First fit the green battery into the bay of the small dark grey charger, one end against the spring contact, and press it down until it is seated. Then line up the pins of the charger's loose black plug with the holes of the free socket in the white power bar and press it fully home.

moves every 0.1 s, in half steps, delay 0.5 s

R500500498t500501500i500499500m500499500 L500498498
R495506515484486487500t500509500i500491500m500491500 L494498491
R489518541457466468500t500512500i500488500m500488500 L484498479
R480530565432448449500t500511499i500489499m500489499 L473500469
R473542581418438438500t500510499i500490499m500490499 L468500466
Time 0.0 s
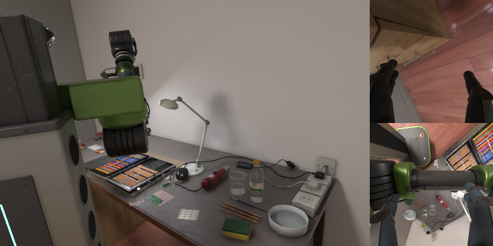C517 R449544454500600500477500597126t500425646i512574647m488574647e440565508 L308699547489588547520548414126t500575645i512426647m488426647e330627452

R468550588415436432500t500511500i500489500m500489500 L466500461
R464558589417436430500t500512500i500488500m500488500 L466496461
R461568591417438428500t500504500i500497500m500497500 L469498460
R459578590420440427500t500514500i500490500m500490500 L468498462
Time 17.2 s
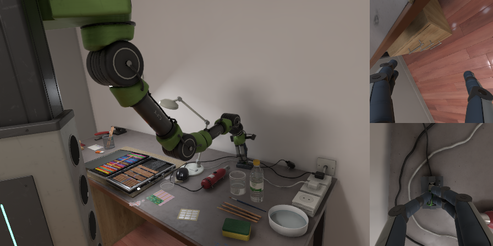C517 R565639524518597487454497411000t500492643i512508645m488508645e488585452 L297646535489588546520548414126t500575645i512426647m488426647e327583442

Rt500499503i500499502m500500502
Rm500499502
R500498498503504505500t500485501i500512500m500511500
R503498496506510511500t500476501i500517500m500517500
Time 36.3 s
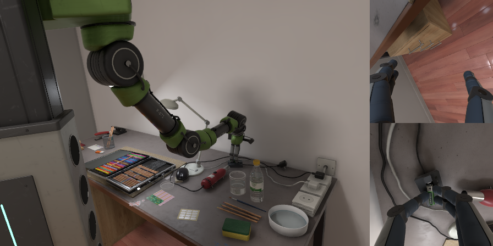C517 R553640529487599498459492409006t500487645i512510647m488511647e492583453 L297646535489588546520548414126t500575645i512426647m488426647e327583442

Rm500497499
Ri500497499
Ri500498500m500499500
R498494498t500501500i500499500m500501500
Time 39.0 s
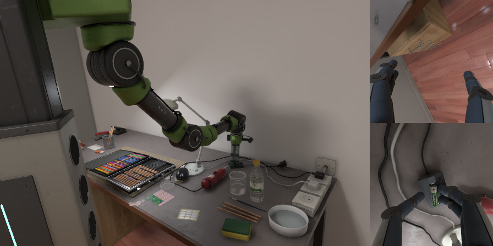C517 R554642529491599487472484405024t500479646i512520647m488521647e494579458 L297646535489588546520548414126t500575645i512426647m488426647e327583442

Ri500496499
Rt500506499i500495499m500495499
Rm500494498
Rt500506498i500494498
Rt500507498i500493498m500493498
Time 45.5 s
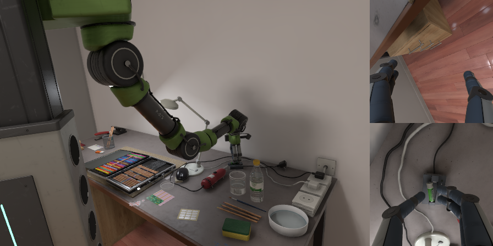C517 R553639525501600495509495401022t500479646i512519646m488519646e491584451 L297646535489588546520548414126t500575645i512426647m488426647e327583442

hold
hold
hold
R498500498
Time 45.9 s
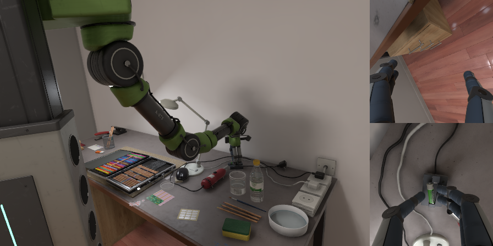C517 R553641525500600497512497401022t500479646i512519646m488519646e491584450 L297646535489588546520548414126t500575645i512426647m488426647e327583442

R498502498
R498504498
hold
Rt500501500
Ri500501501m500501501
hold
Rt500501499
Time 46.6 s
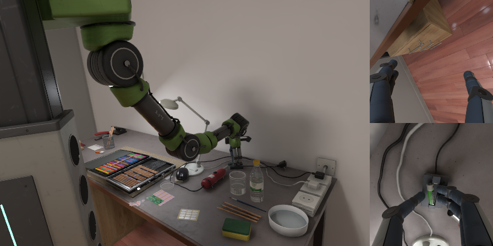C517 R553642525500600499512499401022t500479646i512519646m488519646e491585450 L297646535489588546520548414126t500575645i512426647m488426647e327583442

R498502498t500506499i500496500m500496500
R498500498t500501500m500495500
R498498498i500495500
Ri500495500m500495500
Ri500495500m500496500
Ri500495500m500495500
Ri500499500m500495500
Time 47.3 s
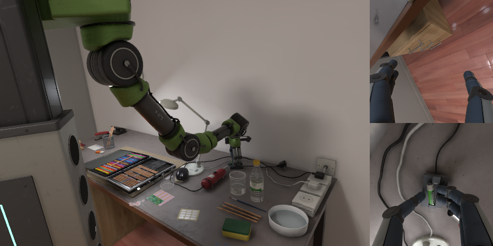C517 R553642525500600499512499401020t500480646i512518646m488518647e491584450 L297646535489588546520548414126t500575645i512426647m488426647e327583442

Rt500507498i500496499m500497499
Rt500518493i500489495m500490495
Rt500528487i500481491m500482491
Rt500529484i500479489m500479489
Rt500524487i500482491
Rt500522489m500480490
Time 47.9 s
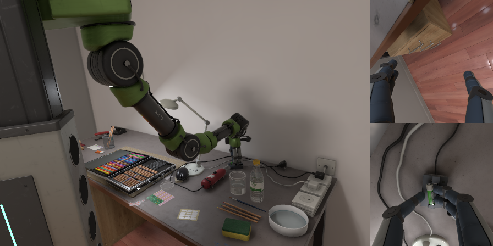C517 R552642525500600499512499401015t500479646i512512647m488512647e491585450 L297646535489588546520548414126t500575645i512426647m488426647e327583442

R500492498t500521490
R500488500
R500482500
R498480498
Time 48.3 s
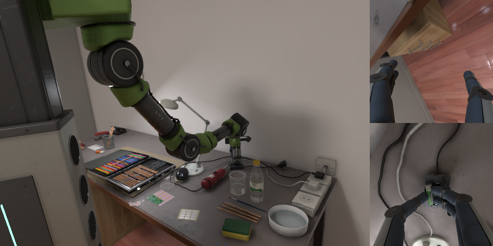C517 R552642525500600499512499401005t500487643i512508645m488509645e491585450 L297646535489588546520548414126t500575645i512426647m488426647e327583442

R499482496498504500500
R497486493498512502500
R498490489498520502500
R499494486495528503500
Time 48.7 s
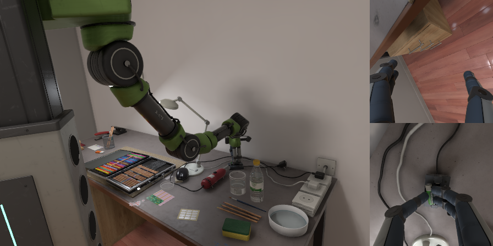C517 R553641525500600499513499401004t500487643i512508645m488509645e491585450 L297646535489588546520548414126t500575645i512426647m488426647e327583442

R499496484495532503500
R499496484495532503500
R498498487498524502500
hold
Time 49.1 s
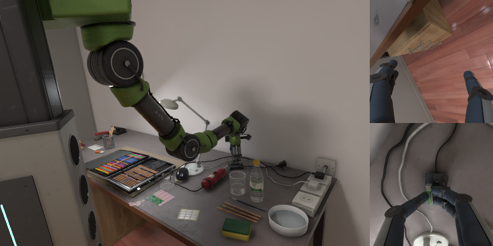C517 R553639525500600498510498401004t500487643i512508645m488509645e491585450 L297646535489588546520548414126t500575645i512426647m488426647e327583442

hold
hold
hold
R498504498498500502500
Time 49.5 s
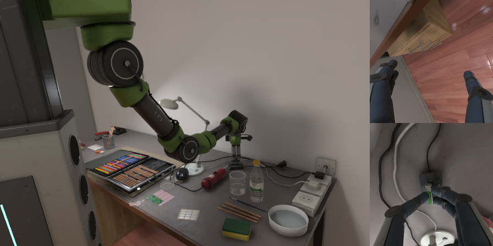C517 R552638523497600496494496400004t500487643i512508645m488509645e490586449 L297646535489588546520548414126t500575645i512426647m488426647e327583442

R498510498
R498514500
R498512500498500498500
R498510498499500496500
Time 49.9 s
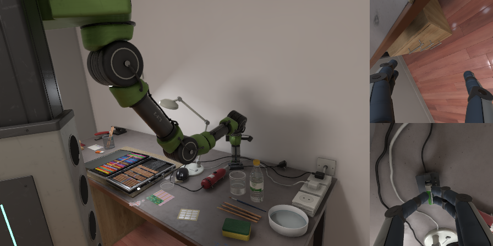C517 R552638522497600496488495401004t500487643i512508645m488509645e489586448 L297646535489588546520548414126t500575645i512426647m488426647e327583442

R496512497499500494500
R497516495501500494500
R497520495501500494500
hold
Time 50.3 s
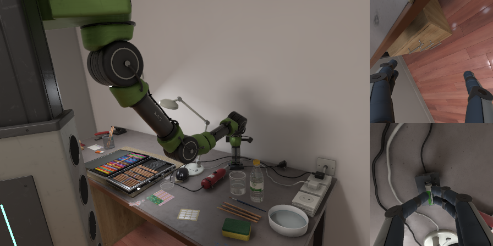C517 R552640522496600494488494401004t500487643i512508645m488509645e489586449 L297646535489588546520548414126t500575645i512426647m488426647e327583442

hold
R499514496498500500500
Rt500521490i500481490m500480490
hold
